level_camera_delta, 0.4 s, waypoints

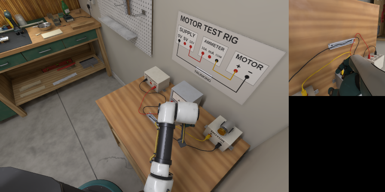R 188 615 335, 67 72 17, -70 56 44, 25, tips 15 19 124, 15 75 125, 6 44 74, -10 40 66, -22 40 59. Base. Camera 767, -2 76 65, 100 3 0

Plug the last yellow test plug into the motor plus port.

done
